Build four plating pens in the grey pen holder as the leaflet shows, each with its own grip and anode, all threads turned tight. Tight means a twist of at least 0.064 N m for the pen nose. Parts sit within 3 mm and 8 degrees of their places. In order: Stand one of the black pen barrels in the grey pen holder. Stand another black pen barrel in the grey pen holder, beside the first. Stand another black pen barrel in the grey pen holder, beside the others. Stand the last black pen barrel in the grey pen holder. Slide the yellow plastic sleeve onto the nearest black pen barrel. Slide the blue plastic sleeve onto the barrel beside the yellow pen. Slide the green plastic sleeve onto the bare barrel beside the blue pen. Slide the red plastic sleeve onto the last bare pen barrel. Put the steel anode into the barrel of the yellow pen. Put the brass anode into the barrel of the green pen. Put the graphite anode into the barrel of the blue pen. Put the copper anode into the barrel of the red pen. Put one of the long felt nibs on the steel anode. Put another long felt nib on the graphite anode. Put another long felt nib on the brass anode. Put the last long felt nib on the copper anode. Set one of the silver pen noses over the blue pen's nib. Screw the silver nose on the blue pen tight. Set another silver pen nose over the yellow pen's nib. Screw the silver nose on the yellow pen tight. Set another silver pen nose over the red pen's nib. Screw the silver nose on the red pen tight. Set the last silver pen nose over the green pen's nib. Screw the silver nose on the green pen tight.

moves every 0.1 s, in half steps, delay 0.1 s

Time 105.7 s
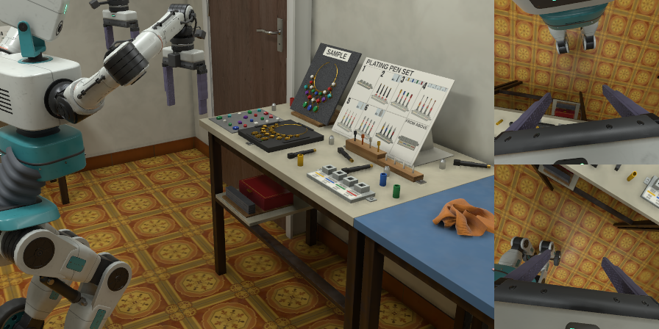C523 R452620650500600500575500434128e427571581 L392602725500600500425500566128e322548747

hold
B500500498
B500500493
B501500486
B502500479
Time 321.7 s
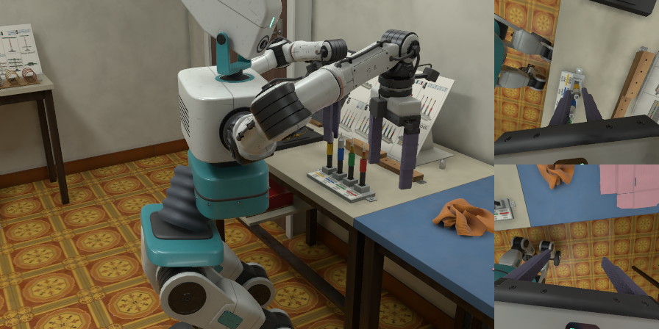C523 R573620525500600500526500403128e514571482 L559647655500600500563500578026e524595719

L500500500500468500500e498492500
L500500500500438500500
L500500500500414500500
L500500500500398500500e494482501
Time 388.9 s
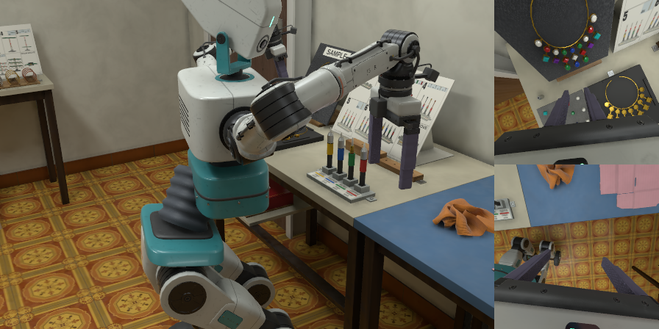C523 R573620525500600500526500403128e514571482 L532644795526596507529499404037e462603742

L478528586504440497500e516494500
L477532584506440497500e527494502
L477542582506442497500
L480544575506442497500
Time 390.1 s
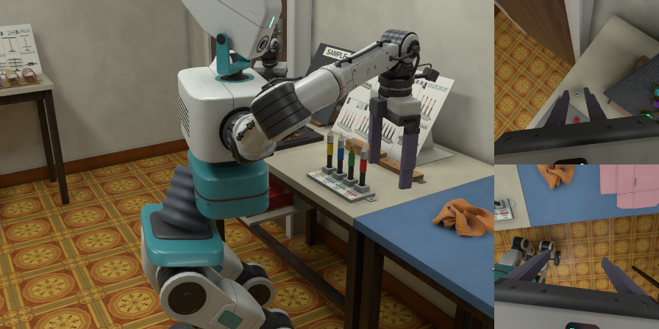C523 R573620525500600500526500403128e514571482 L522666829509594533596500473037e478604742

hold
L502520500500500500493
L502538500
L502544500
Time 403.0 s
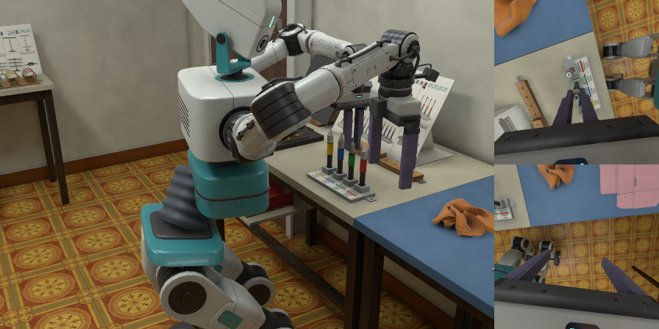C523 R573620525500600500526500403128e514571482 L572647632500600500403500475018e534580697

L500504500500600500500e505516503
L500504500500602500500
L500504500500602500500
L500504500500602500500
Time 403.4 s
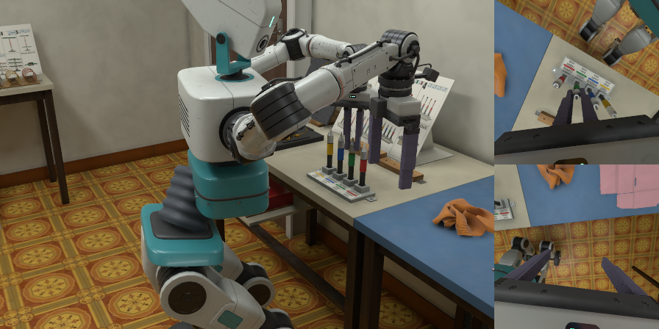C523 R573620525500600500526500403128e514571482 L572647632500600500412500548018e535584698

L500504500502602500500
L500504500502600500500
L500504500500600500500e504510499
L500504500500602500500
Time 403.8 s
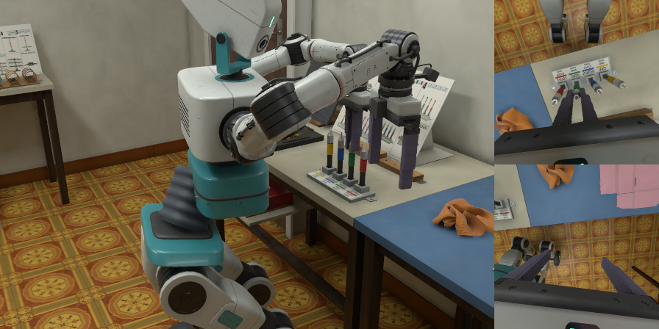C523 R573620525500600500526500403128e514571482 L572647632500600500469500595018e537588698

L500504500500602500500
L500504500502600500500
L500504500502588500500
L500504500500572500510
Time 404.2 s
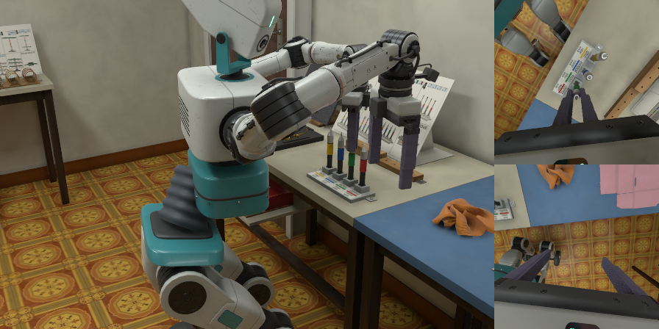C523 R573620525500600500526500403128e514570482 L572647632500600500548500588018e538591698

L500502500500544500508
hold
hold
L500502500500494500500
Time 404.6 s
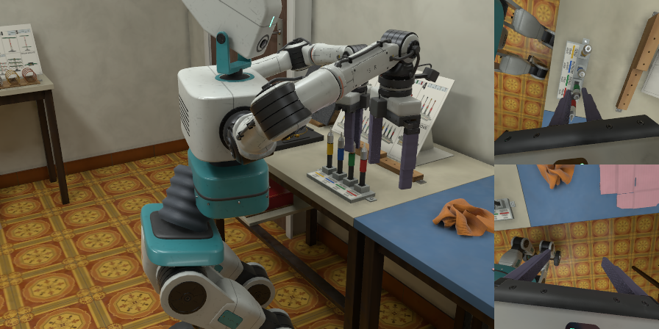C523 R573620525500600500526500403128e514571482 L572647632500600500564500577026e538592698

L500500500500468500500
L500500500500438500500
L500500500500414500500e496486501
L500500500500400500500
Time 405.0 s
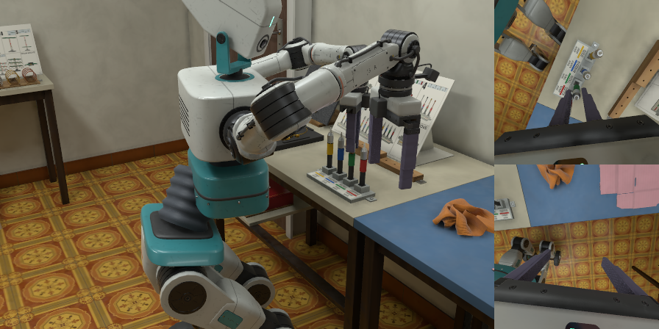C523 R573620525500600500526500403128e514570482 L572648632500600500535500593026e538591698

L500500500500394500500
L500500498500392500500
L500500498500392500500e494478499
L500500500500392500500
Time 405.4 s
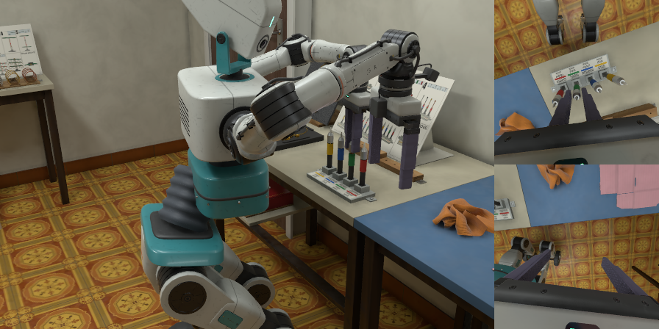C523 R573620525500600500526500403128e514570482 L572648632500600500457500590026e537588698

L500498500500392498500
L500500500498392500500
L500500500498392500500
L500500500500392500500
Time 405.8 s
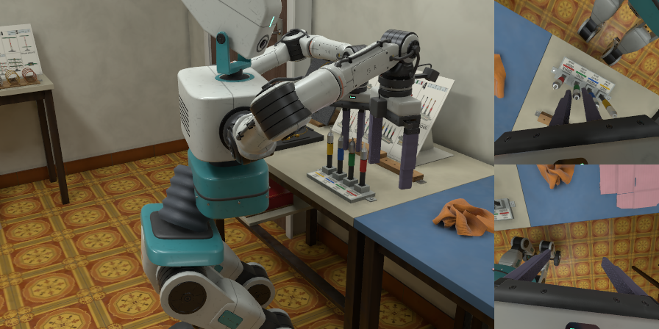C523 R573620525500600500526500403128e514570482 L572647632500600500405500531026e536584698

L500500500500392500500e492474497
L500500500500392498500
L500500500500392500500
L500500500500392500500
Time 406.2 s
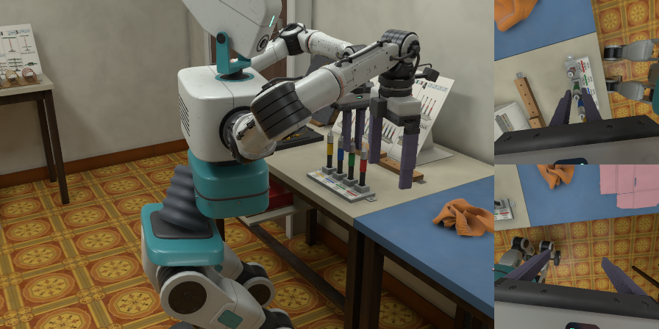C523 R573620525500600500526500403128e514570482 L572648632500600500413500451026e534579697

L500500500500392500500
L500500500500392500500e489474493
L500500500500392500500
L500498500500392500500
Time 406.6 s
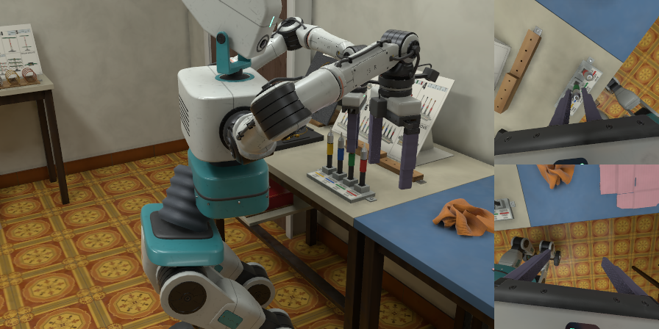C523 R573620525500600500526500403128e514571482 L572647632500600500486500401026e532573695

L500500500500392498500
L500500500500392498500
L498500500500394500500e486470486
L500500500500394500500
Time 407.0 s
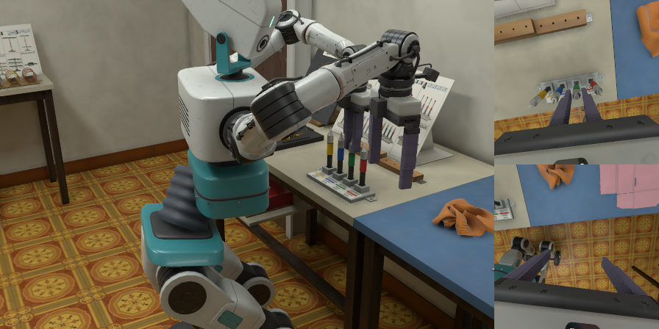C523 R573620525500600500526500403128e514571482 L572648632500600500554500416026e530569694

L502500500500392500500
L500500502500394500500
L500500500500406500500
L500500500500424500500
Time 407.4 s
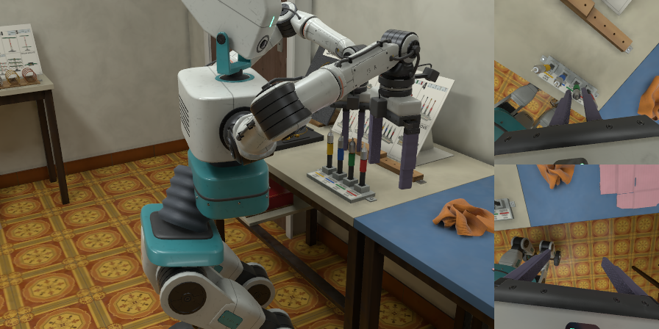C523 R573620525500600500526500403128e514571482 L572648632500600500598500480026e527563690

L500500500500456500500
L500498500500484500500
hold
L500500500500502500474
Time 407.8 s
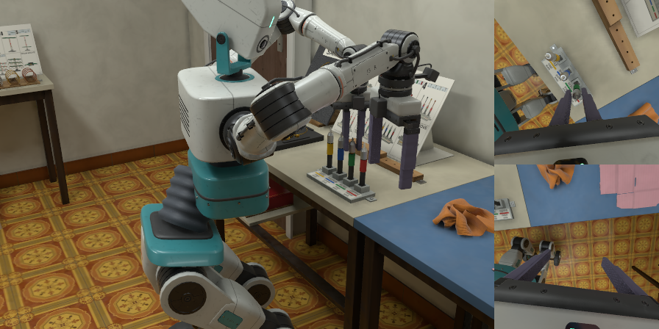C523 R573620525500600500526500403128e514571482 L572647632500600500600500509026e526560688

hold
hold
hold
hold
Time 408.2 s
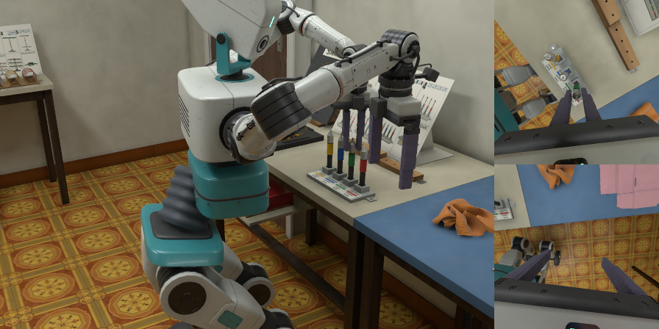C523 R573620525500600500526500403128e514571482 L572647632500600500600500508018e526560688

hold
hold
hold
L500500500500530500500
L500500500500564500500
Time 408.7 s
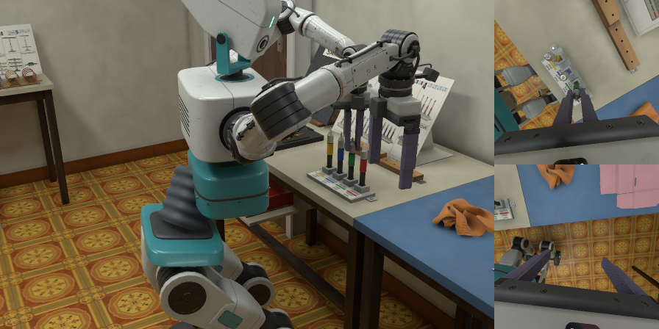C523 R573620525500600500526500403128e514571482 L572647632500600500600500505018e526560688

L500500500500586500500
L500502500500598500500
L500502500500604500500e512524514
L500500500500604500500
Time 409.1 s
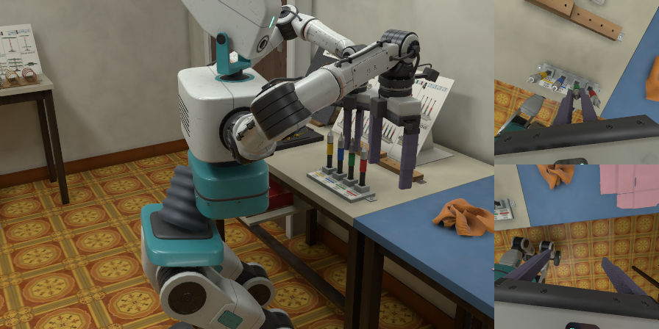C523 R573620525500600500526500403128e514571482 L572647632500600500581500441018e529565692

L500500500500604500500
L500500500500606500500
L500500500500606500500
L500500500500604500500
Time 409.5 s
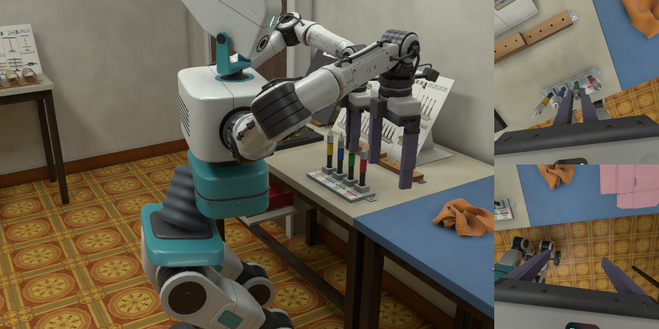C523 R573620525500600500526500403128e514571482 L572647632500600500514500401018e531571695

L500500500500604500500e509520505
L500500500500606500500
L500500500500606500500
L500502500500604500500
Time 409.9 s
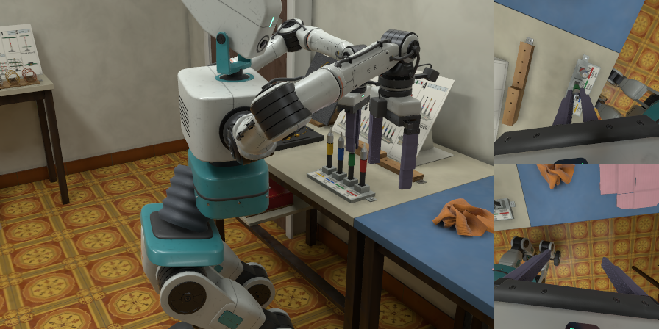C523 R573620525500600500526500403128e514571482 L572647632500600500439500421018e533576696

L500500500500604500500
L500500500500606500500e506516501
L500502500500606500500
L500500500500606500500
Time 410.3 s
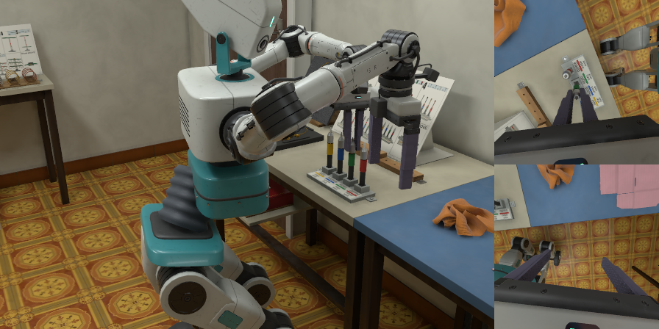C523 R573620525500600500526500403128e514571482 L572648632500600500401500488018e535581698

L500500500500604500500
L500500500500604500500
L500500500502606500500
L500500498502606500500e506512497
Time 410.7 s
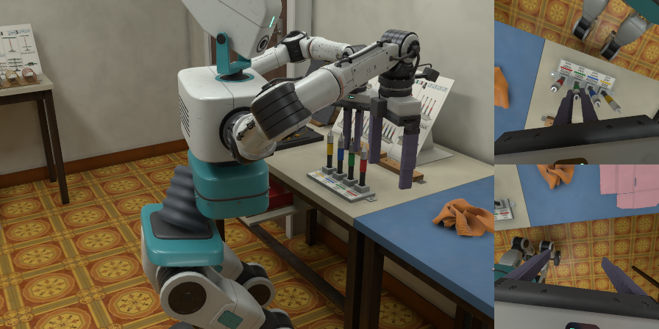C523 R573620525500600500526500403128e514571482 L572648632500600500422500562018e536586698

L500502498500604500500
L500502500500606500500
L500500500500606500500
L500500500500602500500
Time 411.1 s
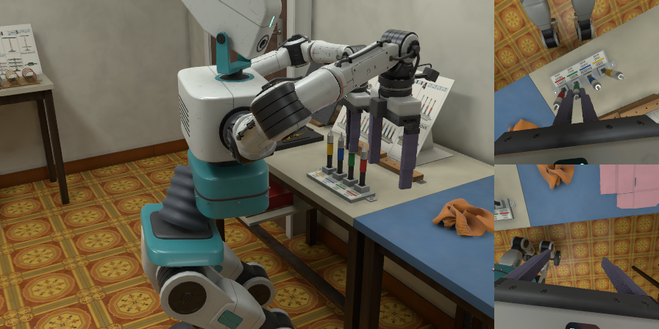C523 R573620525500600500526500403128e514571482 L572648632500600500490500600018e537589698

L500500500500592500500
L500500500500576500510e502504498
L500500498500544500508
hold
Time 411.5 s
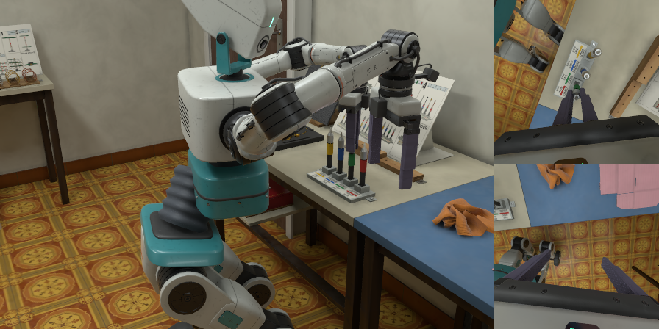C523 R573620525500600500526500403128e514571482 L572648632500600500550500586018e538592698

L500500500
L500500500500500500500
hold
L500500500500494500500
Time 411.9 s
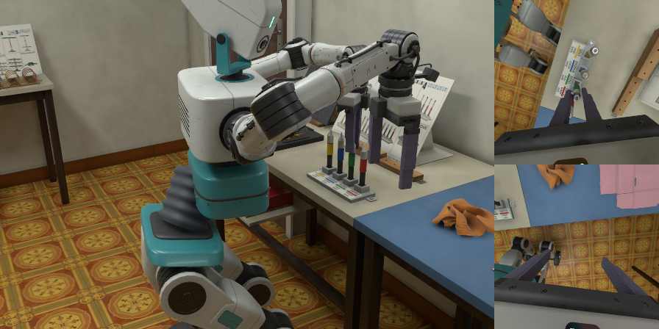C523 R573620525500600500526500403128e514571482 L572648632500600500553500585026e538592698

L500500500500468500500
L500500500500438500500
L500500500500414500500
L500500500500398500500
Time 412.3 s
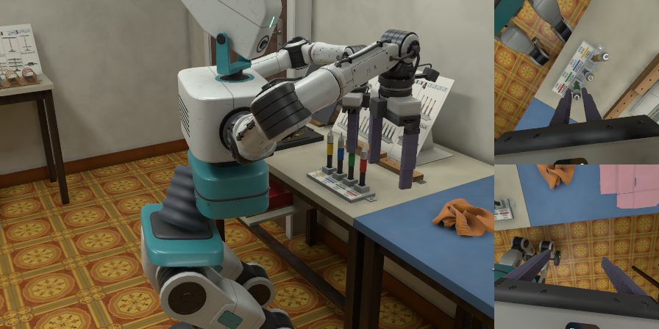C523 R573620525500600500526500403128e514571482 L572648632500600500513500599026e537590698

L500500500500392500500
L500500500500392500500e494480501
L500500500498392500500
L500500500498392500500
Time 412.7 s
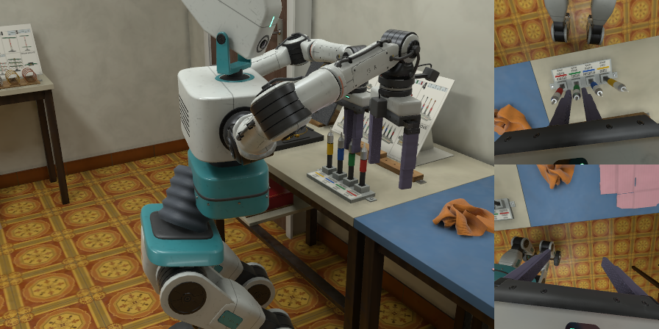C523 R573620525500600500526500403128e514571482 L572648632500600500445500584026e537588698

L500500500500392500500
L500500500500392500500e494478497
L500500500500392500500
L500500500500392500500
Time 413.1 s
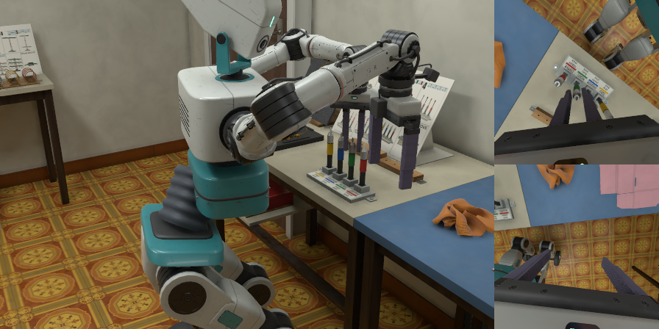C523 R573620525500600500526500403128e514571482 L572648632500600500401500517026e536584698

L500500500500394500500
L500500500500394500500
L500500500500392498500e490474497
L500500500500392498500
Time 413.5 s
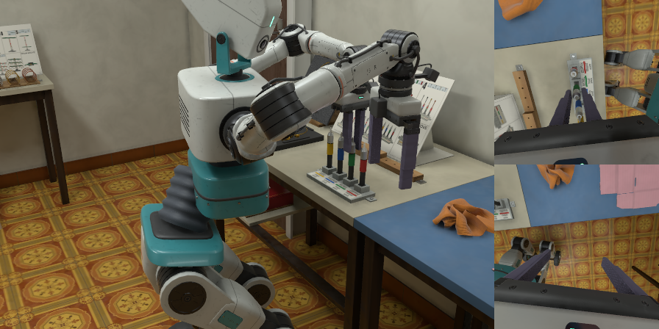C523 R573620525500600500526500403128e514571482 L572648632500600500427500432026e534578697

L500498500500392500500
L500500500498392500500
L500500500500392500500
L500500500500392500500e488470490
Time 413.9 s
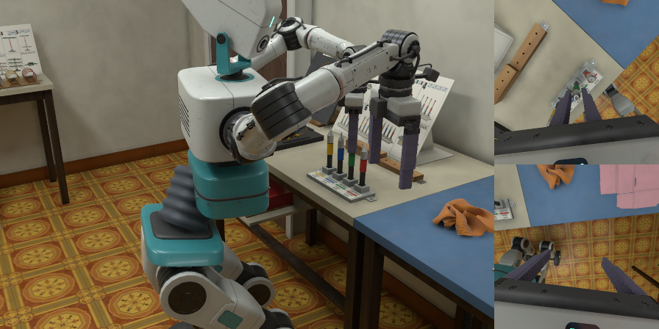C523 R573620525500600500526500403128e514571482 L572648632500600500489500401026e532575696

L500500500500392500500
L500500500500392500500
L500500500500392500500
L500500500500392500500
